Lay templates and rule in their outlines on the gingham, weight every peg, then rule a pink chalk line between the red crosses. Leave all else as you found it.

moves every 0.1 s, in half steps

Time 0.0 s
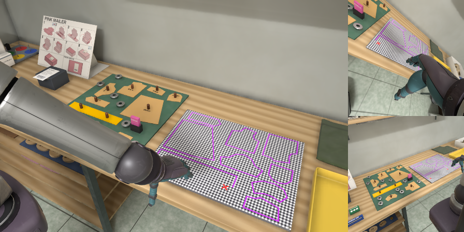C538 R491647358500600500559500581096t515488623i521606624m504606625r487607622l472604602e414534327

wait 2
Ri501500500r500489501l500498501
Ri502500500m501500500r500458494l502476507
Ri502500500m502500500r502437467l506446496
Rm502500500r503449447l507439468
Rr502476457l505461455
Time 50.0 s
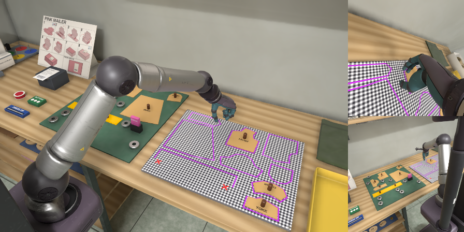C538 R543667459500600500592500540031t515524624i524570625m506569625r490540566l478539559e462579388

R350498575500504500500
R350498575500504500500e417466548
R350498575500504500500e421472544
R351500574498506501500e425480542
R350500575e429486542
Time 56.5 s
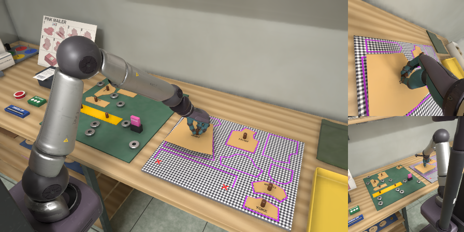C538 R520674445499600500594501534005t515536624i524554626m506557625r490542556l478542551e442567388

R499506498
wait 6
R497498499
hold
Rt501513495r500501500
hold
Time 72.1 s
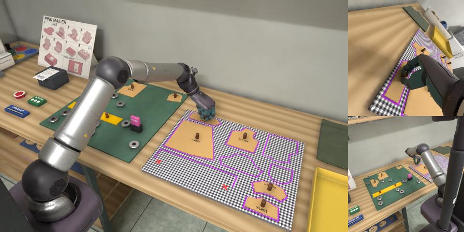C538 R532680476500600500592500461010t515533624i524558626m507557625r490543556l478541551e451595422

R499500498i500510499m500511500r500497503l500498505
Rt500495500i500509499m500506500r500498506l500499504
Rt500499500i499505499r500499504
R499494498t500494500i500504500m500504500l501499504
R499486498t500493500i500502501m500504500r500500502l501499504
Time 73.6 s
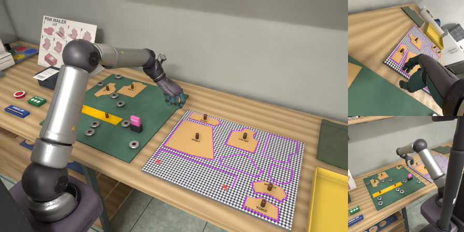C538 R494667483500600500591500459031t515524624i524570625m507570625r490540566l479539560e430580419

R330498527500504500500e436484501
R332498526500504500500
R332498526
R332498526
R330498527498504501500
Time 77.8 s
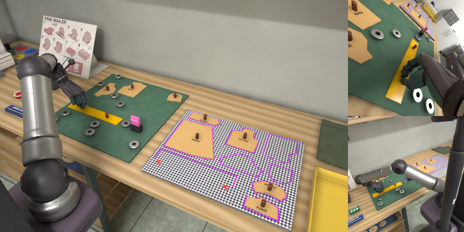C538 R385681503500600500588500453010t515533624i524557626m507558626r490540566l479539560e386600435

Rt500502500i500494500
Rt500505498i499497498m499497498
Rt501512496i498495497m499495497r500500497l500500498
Rt502518493i498494496m499493495l501500497
R501496497499502498500t502517494m500493496r500500497
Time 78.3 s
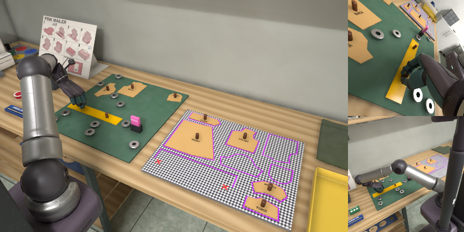C538 R385681503500600500588500453005t515535624i524554625m506556625r490540564l479539558e386600435

R499486498494502492500i498492497m500492497r500500497l501501497
R497472499489500483500t501515495r500500497
R497446499486500476500r500500497l500500498
R501418497485500474500r500500497l500500498
R515396486488500481500
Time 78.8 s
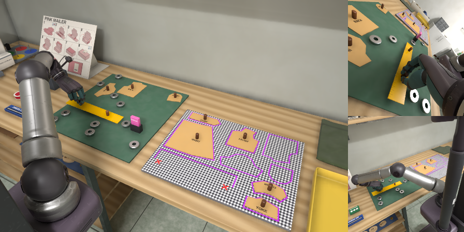C538 R385674503511599494587487452004t515536623i524554625m507557626r490540559l479539554e383604436

R534386470m499490495r500501498l500501498
R567382446497500495500
R596386423e556372425
R618408405r499501498l500501499
R631436395
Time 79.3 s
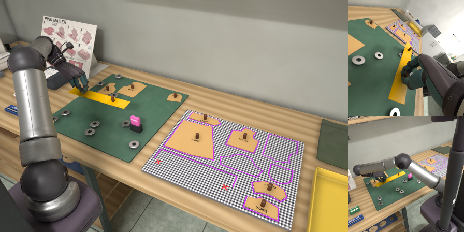C538 R399653493515598491586482453004t515536623i524554625m506557626r490541557l479540552e389586426

R637464389500498500500
R641484387
R640492386
R640498386
R640498386
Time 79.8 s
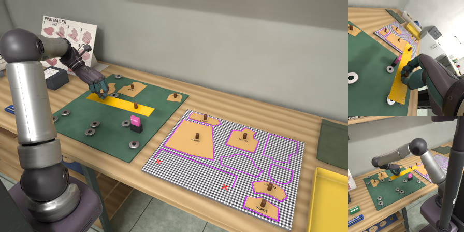C538 R426648472515598491587483454004t515536623i524554625m506557626r490542556l478541551e401568406

R640498386499500498500
R640500386
R641500387499498498500
R641500387t502513496m499489494r500501500l500501499
R641500387
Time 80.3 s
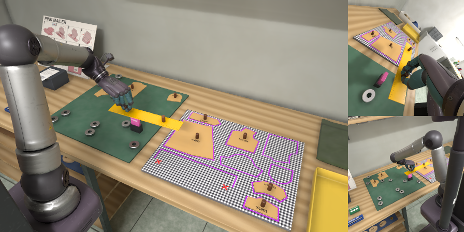C538 R453649450516598491587482455004t515536623i524554625m506556626r490542556l478541551e408560388

R640504386
R638512387
R638534387
R635556390500498500500
R622580399
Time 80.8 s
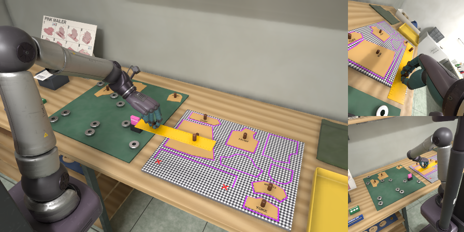C538 R481653428516598491587482455004t515536623i524554625m506556626r490543556l478542551e411558379

R605594414
R573596437
R547588459
R523566479
R511544490
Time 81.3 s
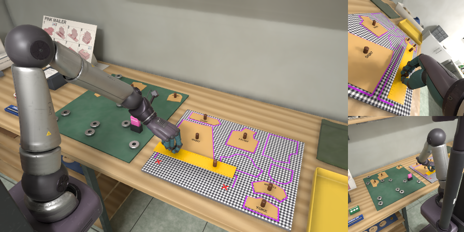C538 R496670416515598491588482456004t515536623i524554625m506556626r490543556l478542551e417561389

Re513506516
hold
R499502498
hold
hold
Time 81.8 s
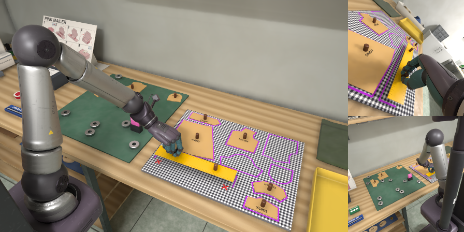C538 R496673416516598491588482456004t515536623i524554625m506556626r490543556l478542551e419561391

hold
R502500499
R502504499501500502500
R503510501502500504500
R502516504503502505500
R501520502503502505500
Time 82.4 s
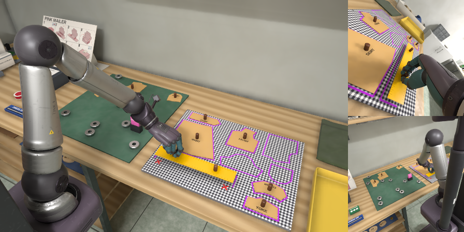C538 R496675417514599492588484455004t515536623i524553625m506556626r490543556l478542551e419562392

R501522502504502504500
R502522499504500504500
R501522497
R499518498
R499512498500500500500
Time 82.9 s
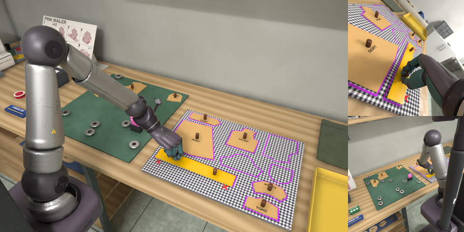C538 R496679417511599494588487455004t515536624i524553625m506556625r490543556l478542551e421563395

hold
hold
hold
hold
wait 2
R499500498
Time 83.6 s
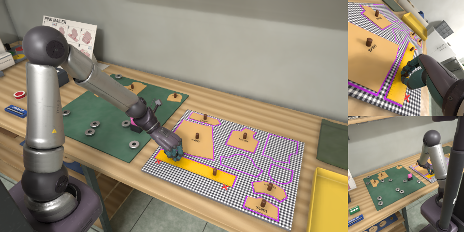C538 R496680417511599494588487455004t515536624i524553625m506556625r490543556l478542551e421564396

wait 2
R499500498t501507498i499496499m500494497
Rt500499500i500499500m500499500
Rt500498500i500502500m500502500
R499502498t500496500i500504500m500504500
Rt500492500i501512499m500510499r500499502l500499501
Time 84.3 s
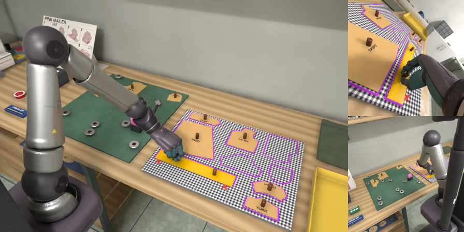C538 R496680417511599494588487455010t515533623i524557625m506559626r490543556l478542551e421564396

Rt500490500i501513499m500510499r500499504l501497503
R499500498t500489501i500508500m501506500l500499504
Rt500490501m501501500r500499506l500499503
R499496498t500486502i499503501m500503501l501499506
R499488498t500487501m500503500r500499505
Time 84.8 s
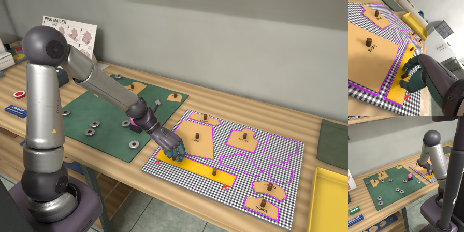C538 R496680417511599494588487454030t515523624i524568625m506568625r490541564l479539557e421564396

R495468507500494500500t500488501r500500502
R491442522501486502500r500500502
R482428549502470504500t500506500
R469434580503452505500t500509500
R458452608501434506500
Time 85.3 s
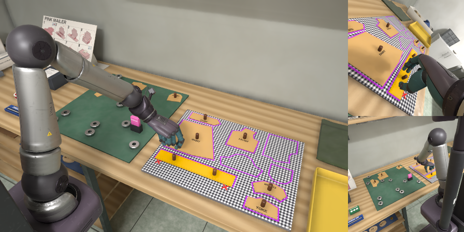C538 R493670426510599496595489471034t515521624i524570626m506570625r490540566l479539559e418560388

R450472628501422506500t500504500
R444486639501416506500t500502500
R442494648501412506500
R443498649501412506500
R443498649501410506500
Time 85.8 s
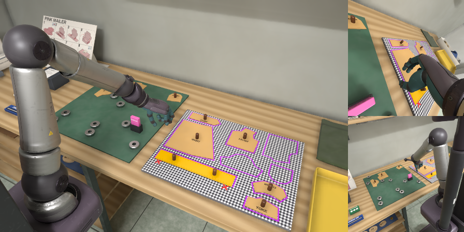C538 R482667454506600500596494527031t515523624i524570626m506570625r490540566l479539559e417560386

R443500649501410506500
R443498649498410505500
R444498651498410505500
R444498651498410505500
R444498651498410505500e624550534
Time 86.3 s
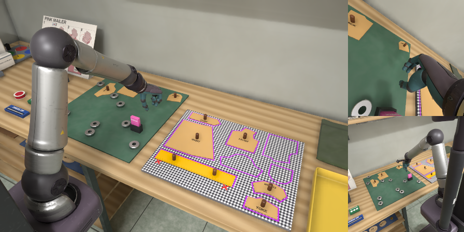C538 R471668484502600500563499578031t515523624i524570626m506570625r490540566l479539559e427563393

R444498651500410504500e639568538
R445496650500412504500e646588546
R447494649502412504500
R451494639502418504500
R455496621504428503500
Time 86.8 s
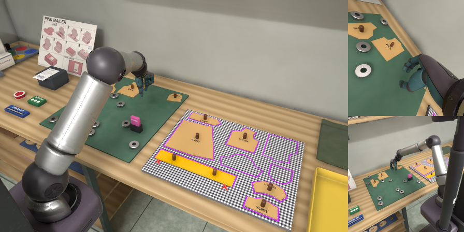C538 R459667514501600499508501600031t515523624i524570626m506570625r490540566l479539559e453580403

R468498592504444503500
R478498560504462503500
R489498532501478502500
hold
hold
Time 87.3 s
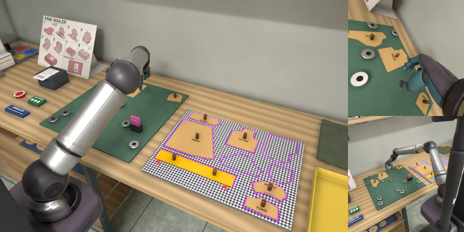C538 R456667524500600500487500599031t515524624i524570626m506570625r490540566l479539559e461593411

hold
R499500498
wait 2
B502497500
B507487500
B513473500
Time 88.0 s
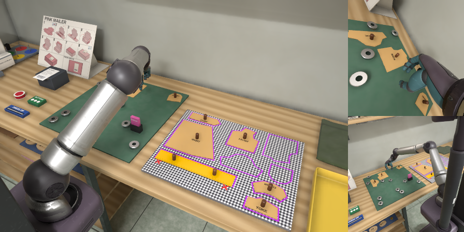C538 R457667524500600500486501599031t515524624i524570626m506570625r490540566l479539559e464594412

B520461500
B524453500
B526449500
B525449501
B523455501
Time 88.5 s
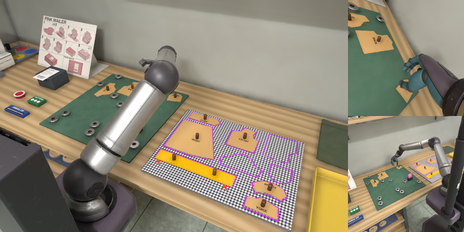C538 R486667524500600499486500599031t515524624i524570626m506570625r490540566l479539559e491594411

B519464500
B512476499
B505490500
hold
hold
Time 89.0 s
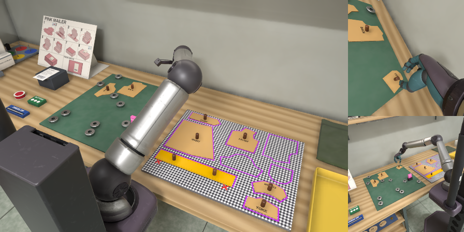C538 R498667524500600500486500599031t515524624i524570626m506570625r490540566l479539559e504593411

hold
hold
hold
hold
hold
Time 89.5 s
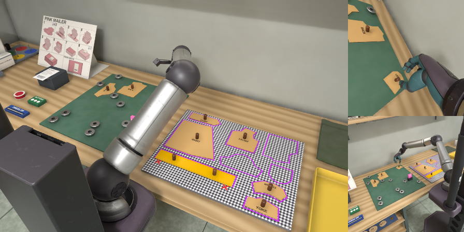C538 R498667524500600500486500599031t515524624i524570626m506570625r490540566l479539559e504594411

R501502497
R503506496
R504518494
R505528493
R507536492
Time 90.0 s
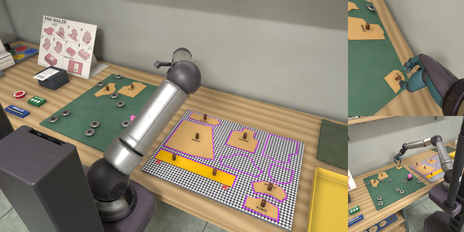C538 R499671523500600499486501599031t515524624i524570626m506570625r490540566l479539559e504594411

R507540492
R505544493
R502544495t500505500i500494500m500495500
R500538496
R501530497t500505500i500494500m500495500
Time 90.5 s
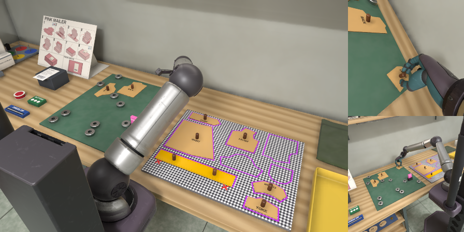C538 R499679523500600499486500599023t515528625i524565626m506566625r490540566l479539559e506597412

R499518498t500505500i500494500m500495500
R499510498t500504500i500494500m500495500
Rt500504500i500494500m500495500
Rt499505500i500493500m500495500
Rt499505500i500493500m500495500
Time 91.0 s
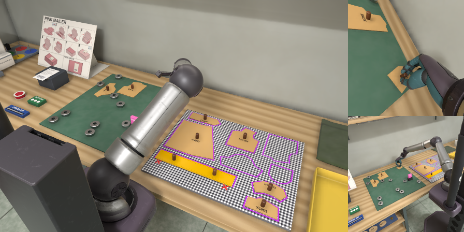C538 R499681523500600500486500599009t515533625i524557626m506558625r490540566l479539559e506598413

Rt499500500i500498499m500495500
Rt500502499i499497498m500499499
Rt501508497i499495498m500498498r500500499l500500499
Rt502515495i499494498m500497497r500500497l500500497
Ri498493498m500495498l501500497
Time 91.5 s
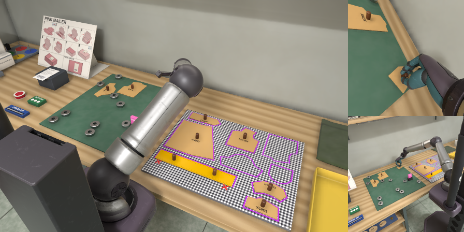C538 R499681523500600500486500599005t515535624i524554625m506557625r490540564l479539558e506598413

Rt502513496m499494498r500500497
R501490497r500500497l501501497
R502478495500502500500t502513496
R510452484500510500500m500494497r500500497
R519432471500520500500i498493497r500500497l500500498
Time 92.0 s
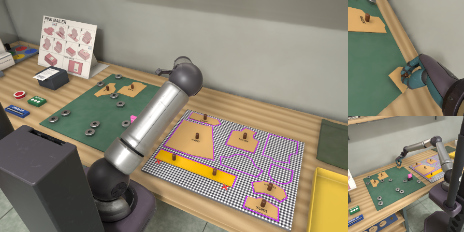C538 R500677522500600499489500599004t515536624i524554626m506557625r490540560l479540554e506596412

R537426448500538500500t502513496i498492497l500500498
R555436426500556500500t502514496r500501497
R567458406500572500500
R576476393500580500500l500501499
R580490386500586500500e404420461
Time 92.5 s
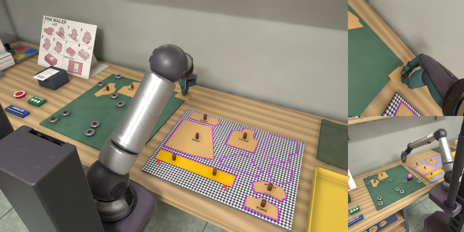C538 R511668506499600499530501596004t514536624i524554626m506557625r490541557l479540552e494578402

R585494384500588500500m500493497r499501499
R585496384500590500500
R585494384500590500500r500501499l500501499
R585496384499590498500
R585496384499588498500
